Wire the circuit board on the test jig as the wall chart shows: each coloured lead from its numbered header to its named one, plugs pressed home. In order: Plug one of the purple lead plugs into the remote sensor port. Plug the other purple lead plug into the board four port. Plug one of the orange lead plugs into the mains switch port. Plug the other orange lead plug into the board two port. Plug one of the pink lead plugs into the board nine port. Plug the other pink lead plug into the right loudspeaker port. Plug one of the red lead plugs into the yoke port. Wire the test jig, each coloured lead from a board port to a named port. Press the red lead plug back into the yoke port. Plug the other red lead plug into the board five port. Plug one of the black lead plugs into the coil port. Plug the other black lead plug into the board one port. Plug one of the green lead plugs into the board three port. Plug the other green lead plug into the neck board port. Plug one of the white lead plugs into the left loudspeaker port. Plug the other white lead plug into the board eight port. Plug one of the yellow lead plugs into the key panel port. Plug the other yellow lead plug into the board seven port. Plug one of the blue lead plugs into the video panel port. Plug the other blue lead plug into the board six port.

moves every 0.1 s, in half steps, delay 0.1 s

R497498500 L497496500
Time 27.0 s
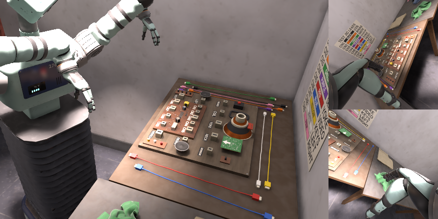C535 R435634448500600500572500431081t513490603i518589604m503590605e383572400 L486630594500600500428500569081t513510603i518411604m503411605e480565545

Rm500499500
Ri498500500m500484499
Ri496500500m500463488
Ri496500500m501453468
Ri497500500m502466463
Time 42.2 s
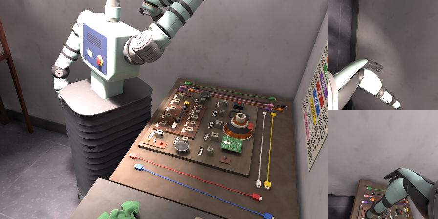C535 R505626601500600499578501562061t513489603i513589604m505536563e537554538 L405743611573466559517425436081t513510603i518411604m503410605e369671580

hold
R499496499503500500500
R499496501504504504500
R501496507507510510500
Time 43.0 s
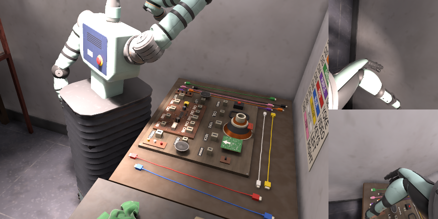C535 R506625606483597517588507547061t513489603i513589604m505536563e543559537 L405743611573465559517426435081t513510603i518411604m503410605e369671580

R519490531533548546500
R529488533536554551500
R541486536537562556500
R553488535539570560500e543558472
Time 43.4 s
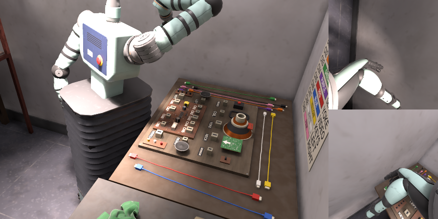C535 R511622615463577552593535513061t513489603i513589604m505536563e552571534 L405743611573465559517426435081t513510603i518411604m503410605e369671580

R567490529540578567500
R583492522539584571500
R599498513539590574500
R613508502539596577500e533576448
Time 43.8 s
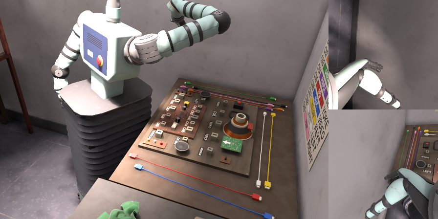C535 R530620622479538590557579480061t513489603i513589604m505536563e561587525 L405743611573466559517425435081t513510603i518411604m503410605e368671580

R625520488539600580500e526576444
R629530472539600580500e521578438
R632542455539602580500e514576434
R632550441537604578500e507568429
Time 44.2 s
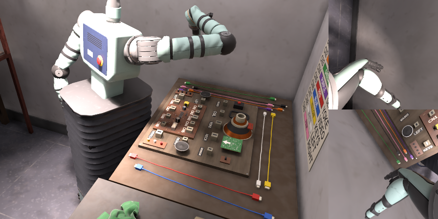C535 R561626616538515591484598491061t513489603i513589604m505536563e566604512 L405743611573465559517426435081t513510603i518411604m503410605e368671580

R627558427537602575500e500564428
R619564415539600571500e494558425
R609568405539598566500e488552428
R596568398539596560500e484544429
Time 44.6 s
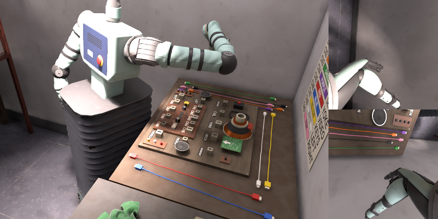C535 R587640600580526554448576539061t513489603i513589604m505536563e566615499 L405743611573465559517426435081t513510603i518411604m503410605e368671580

R585566395537590556500e480538430
R574562395536584549500e478530435
R562556398535580541500e477520439
R552548402533574534500e477516445
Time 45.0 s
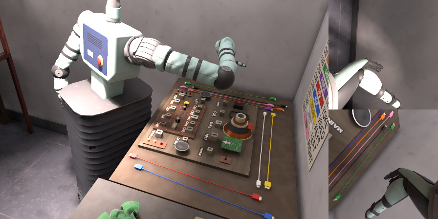C535 R607657572583555503473534590061t513489603i513589604m505536563e560624481 L405743611573465559517426435081t513510603i518411604m503410605e368671580

R544540410532566530500e477512450
R535536418529560524500e478508457
R531528425525552520500e481502463
R522522437521544516500e483502469
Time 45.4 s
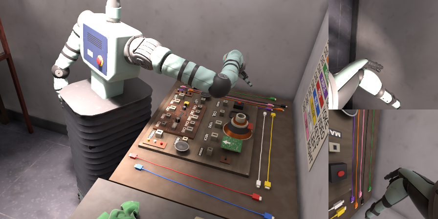C535 R615666552567573483513511599061t513489603i513589604m505536563e555626471 L405743611573465559517426435081t513510603i518411604m503410605e368671580

R518516446520536512500e486500474
R513510459515528507500e488498479
R507506470510520504500
R503502483506512503500
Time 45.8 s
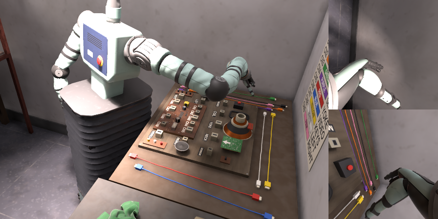C535 R618670542557579479535501594061t513489603i513589604m505536563e552626466 L405743611573465559517426435081t513510603i518411604m503410605e368671580

R500498494
hold
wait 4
R497494503
hold
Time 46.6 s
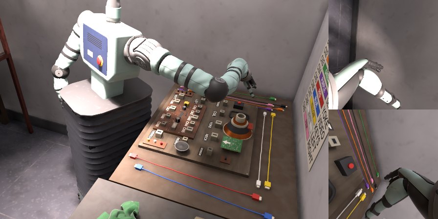C535 R619670541556580478536500593061t513489603i513589604m505536563e552626465 L405743611573465559517426435081t513510603i518411604m503410605e368671580

hold
hold
R510504504t500505501i500495501
R528516509t500511501i500490501e505534523
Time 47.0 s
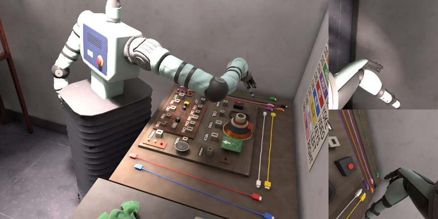C535 R620671542556580478536500593059t513491604i513587604m505536563e552627466 L405743611573465559517426435081t513510603i518411604m503410605e368671580

R554534515t500513501i500488501
R573548521t500512500i500487500
R582554524500500500500t500511500i500487500
R582554524t500512500i500488500
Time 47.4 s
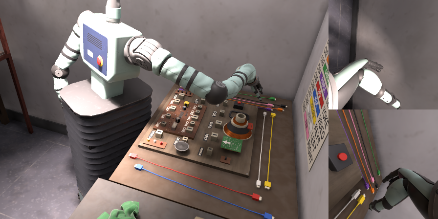C535 R635681546555580478536500593035t513506605i513570605m505536563e556637479 L405743611573465559517426435081t513510603i518411604m503410605e368671580

R568544521t500512500i500488500
R549532516t500510500i500495500e515506564
R530518510t500508500i500495500e509496541
R514506503t500501499i500495499e504498521
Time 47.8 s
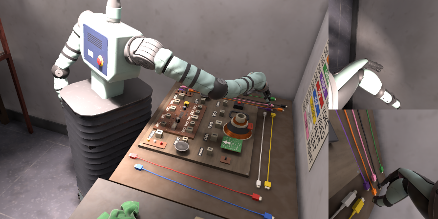C535 R647690549555580478536500593017t513519605i513561605m505536563e559639493 L405743611573466559517426435081t513510603i518411604m503410605e368671580

Rt501512497i502483496m500500498e500502508
Rt500501500i500499500m500501500
Rt501513497i501491497m500500499
Rt499497501i498507502m500500501
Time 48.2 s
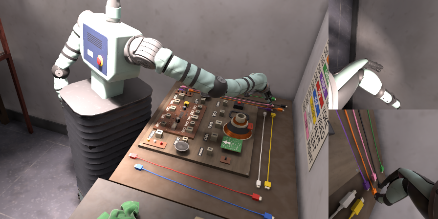C535 R647690549556580478536500593006t513525603i514552604m505537562e559639494 L405743611573465559517426435081t513510603i518411604m503410605e368671580

R499500501
R497522511i499507502
R496544518500502500500
R497548514
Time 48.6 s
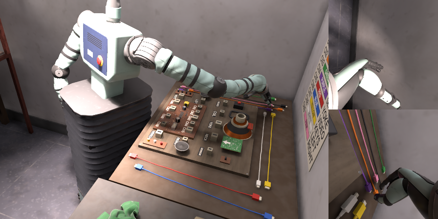C535 R647696551556580478537500593012t512522604i513557605m505537563e558642498 L405743611573465559517426435081t513510603i518411604m503410605e368671580

R497538506
R497524500
R497512500
hold
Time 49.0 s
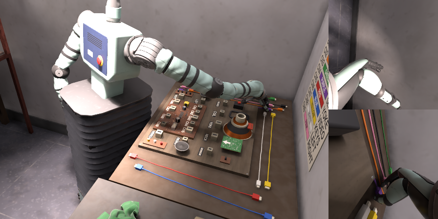C535 R647702552556580478537500593012t512522604i513557605m505537563e557645501 L405743611573465559517426435081t513510603i518411604m503410605e368671580

R499504499
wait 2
Rt500505500i500495500
hold
Rt500505500i501495500
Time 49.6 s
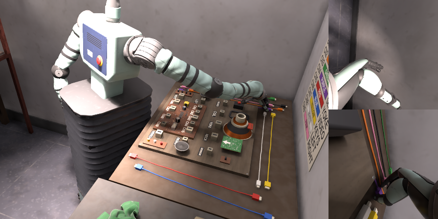C535 R647702552556580478537499593010t512524604i512557606m505537563e557645502 L405743611573465559517426435081t513510603i518411604m503410605e368671580

Rt500504500i501493500
Rt500504500
Rt500504500i501492499
Rt500504500i501490499
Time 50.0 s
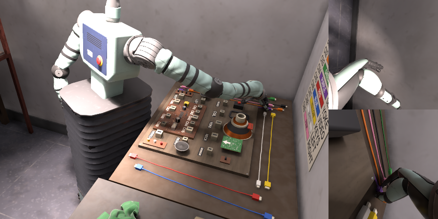C535 R647702552556580478537499593004t513529604i512555607m505536563e557645502 L405743611573465559517426435081t513510603i518411604m503410605e368671580

Rt500503499i501491498
Rt501509497i503485495m500500498
Rt502515495i504479493m500500497
R499502496499502501500
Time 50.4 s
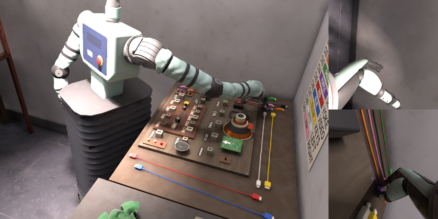C535 R647702552556580478537499593002t513530604i513553607m505537562e557645502 L405743611573465559517426435081t513510603i518411604m503410605e368671580

R497492494m500500497
R497474494499500501500i502479492m500500497
R497450494
R496424493500498500500m500500497
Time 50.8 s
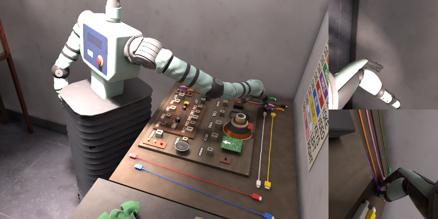C535 R647698552556580478538500593002t513529605i513551606m505537558e558643498 L405743611573466559517426435081t513510603i518411604m503410605e368671580

R493406487500494503500
R493396476501490507500
R492394466504486510500m500500498e511436448
R491396456504484513500
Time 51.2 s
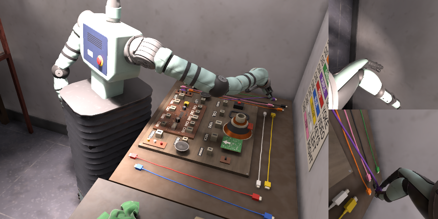C535 R646678548555582481533500595003t513528605i513550606m505537555e560632487 L405743611573465559517426435081t513510603i518411604m503410605e368671580

R487400446504480516500
R481406438504476518500m500501498
R478414429504474518500
R473422423504472521500
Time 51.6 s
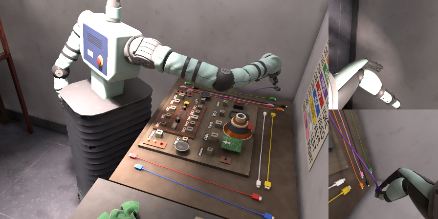C535 R643658536547588491518501598003t513528605i513550606m505538553e559619477 L405743611573465559517426435081t513510603i518411604m503410605e368671580

R467430420503470523500
R462438417501468524500
R457446416500466525500
R452454416497466525500
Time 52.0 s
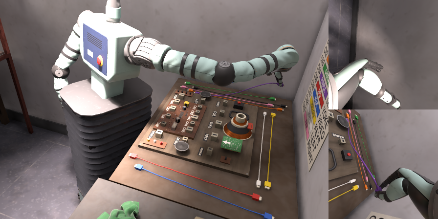C535 R635645518532595501494500600003t513528605i513550606m505538553e557610472 L405743611573465559517426435081t513510603i518411604m503410605e368671580

R445462417497466525500
R439470420494466525500
R435478421491466525500
R430486423491468525500
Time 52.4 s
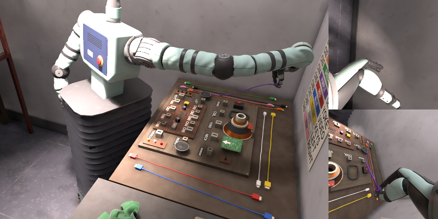C535 R623638500514599504469501595003t514528605i513550606m505538553e556602469 L405743611573465559517426435081t513510603i518411604m503410605e368671580

R426494427490468524500
R422500431488468522500
R417506435487468521500
R415514438487468521500
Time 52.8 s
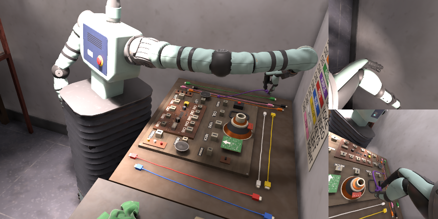C535 R606638483497600498447501585003t514528605i513550606m505538553e550597462 L405743611573465559517426435081t513510603i518411604m503410605e368671580

R413520439484468521500
R413524445484470518500
R412530449484470518500
R412538452483472517500
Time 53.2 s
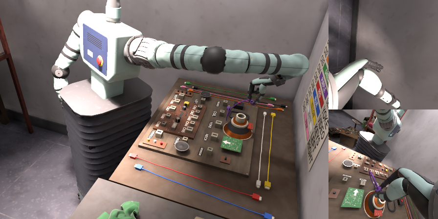C535 R588643470486598485429501570003t514528605i513550606m505538553e541590454 L405743611573465559517426435081t513510603i518411604m503410605e368671580

R414544455483474514500
R416550459484474513500
R418558462486474511500
R424566468484476510500
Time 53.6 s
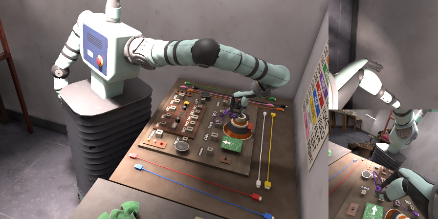C535 R569654460481593469416501554003t514528605i513550606m505538553e534583451 L405743611573465559517426435081t513510603i518411604m503410605e368671580

R432574474486478508500
R444582479487480507500
R456588484489484506500
R470578490491488503500
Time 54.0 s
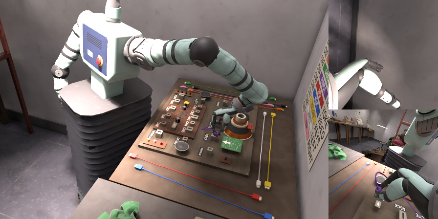C535 R555672453482588457408500540003t514528605i513550606m505538553e536587451 L405743611573465559517426435081t513510603i518411604m503410605e368671580

R484560498496494501500
R493538501
R497518500t500516494i503482494
R499506501
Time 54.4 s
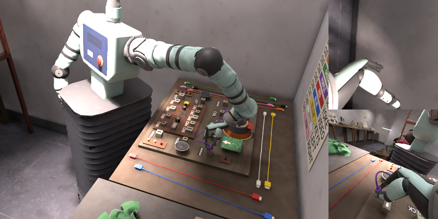C535 R552684452482587454407500536003t514528605i513550606m505538553e539592451 L405743611573465559517426435081t513510603i518411604m503410605e368671580

hold
hold
hold
hold
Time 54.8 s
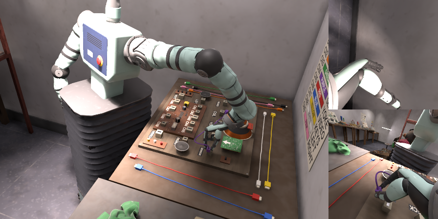C535 R552685452482587454407500536003t513528605i513550607m505538552e539593451 L405743611573465559517426435081t513510603i518411604m503410605e368671580

hold
hold
R501498501
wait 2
R499496501
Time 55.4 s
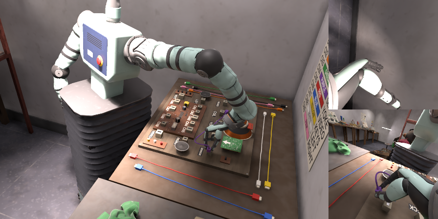C535 R552685452482587454407500536003t513528605i513550607m505538552e539593452 L405743611573465559517426435081t513510603i518411604m503410605e368671580

R500496503
R504502510504498499500
R507510516509498497500
R504514513507500499500
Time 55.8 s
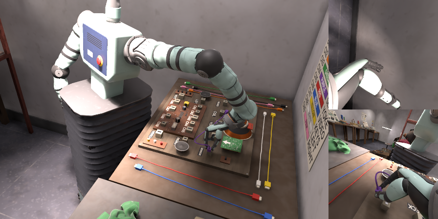C535 R553686454484588456406500535003t513528605i513550607m505538552e540594452 L405743611573465559517426435081t513510603i518411604m503410605e368671580

R501512507504500499500
R501504507510500496500
R501498510516500493500
R500494508520500492500
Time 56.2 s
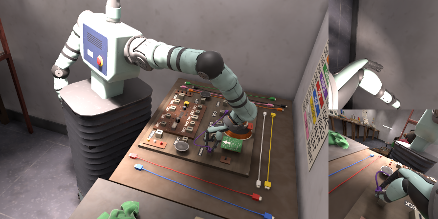C535 R554689456486592463406500535003t513528605i513550607m505538552e540594452 L405743611573465559517426435081t513510603i518411604m503410605e368671580

R501494507520500492500
R501494507520500492500
R501494507523500492500
R501494507521500493500
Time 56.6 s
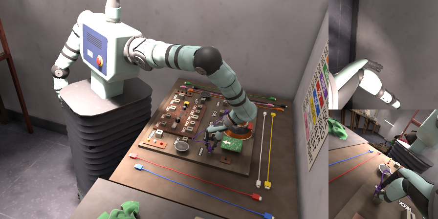C535 R554688457492597479406500535003t513528605i513549607m505538552e537590451 L405743611573465559517426435081t513510603i518411604m503410605e368671580

R501496507518500493500
R501496507514500495500
R500496506510500496500
R501496504
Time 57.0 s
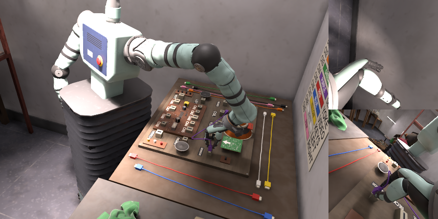C535 R555688458496599489406500535003t513528605i513550607m505538552e536588451 L405743611573465559517426435081t513510603i518411604m503410605e368671580

R500492503
R500482503
R500474503
R500484506
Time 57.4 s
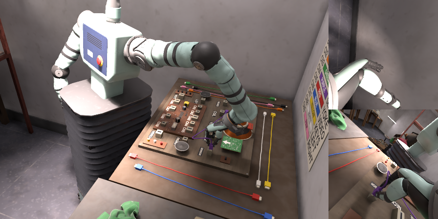C535 R555685459496599490406500535001t512529604i513548606m505538552e535586451 L405743611573465559517426435081t513510603i518411604m503410605e368671580

R501496510
R503502509
R503504506
hold
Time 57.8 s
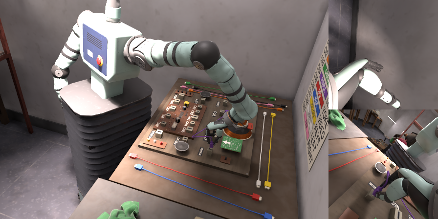C535 R556686460496599490406500535002t511529604i513548606m505538552e536587451 L405743611573465559517426435081t513510603i518411604m503410605e368671580

R499498504
hold
hold
hold
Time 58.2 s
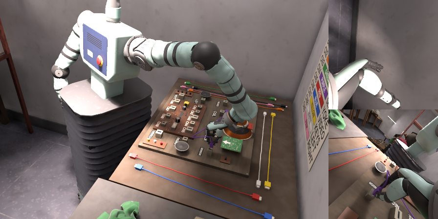C535 R556686460496599490406500535002t511528605i513548606m505538552e536587451 L405743611573465559517426435081t513510603i518411604m503410605e368671580

hold
hold
hold
hold
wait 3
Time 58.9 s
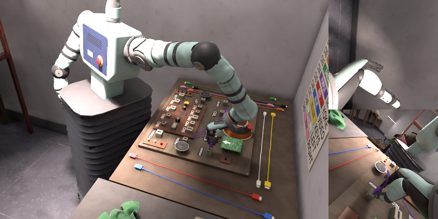C535 R556686460496599490406500535004t511527605i513549606m505538552e536587451 L405743611573465559517426435081t513510603i518411604m503410605e368671580

hold
hold
hold
hold
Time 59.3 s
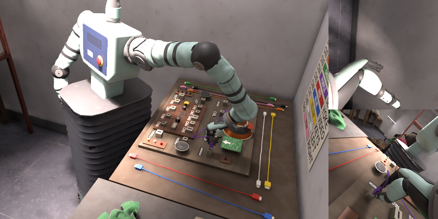C535 R556686460496599490406500535004t511527605i513549606m505538552e536587451 L405743611573465559517426435081t513510603i518411604m503410605e368671580

hold
hold
hold
hold
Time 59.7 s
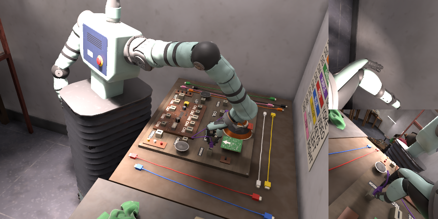C535 R556686460496599490406500535004t511527605i513549606m505538552e536587451 L405743611573465559517426435081t513510603i518411604m503410605e368671580

hold
hold
hold
hold
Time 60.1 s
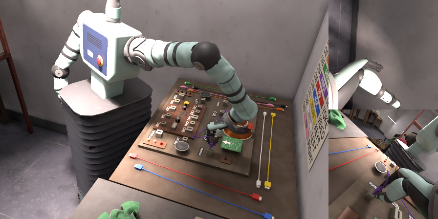C535 R556686460496599490406500535004t511527605i513549606m505538552e536587451 L405743611573465559517426435081t513510603i518411604m503410605e368671580

hold
R499498499506508511500
R499498499511512523500
R500502500510508516500
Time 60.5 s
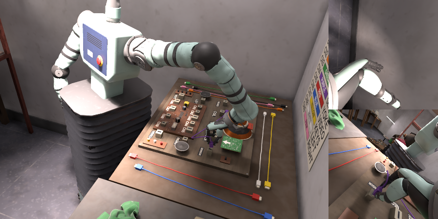C535 R555686460490599493408493539004t511527605i513549606m505538552e537590451 L405743611573465559517426435081t513510603i518411604m503410605e368671580

R500504503
R499504501
R497504503
hold
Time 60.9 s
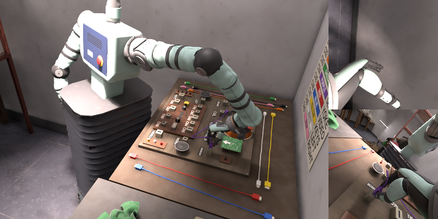C535 R555687460485599497409488540004t511527605i513549606m505538552e538592451 L405743611573465559517426435081t513510603i518411604m503410605e368671580

hold
hold
R499500501499502501500t504525491i504477489m500500501
R497500500500504500500t505530487i506472485
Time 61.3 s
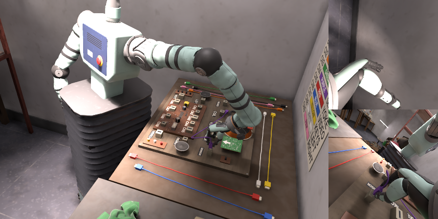C535 R555687460485599496409488541004t511527605i513549606m505538552e538592451 L405743611573465559517426435081t513510603i518411604m503410605e368671580

R499502499504502501500
R499504499506502503500i505472485
R499508501499502499500m500500499
R497508503493502496500
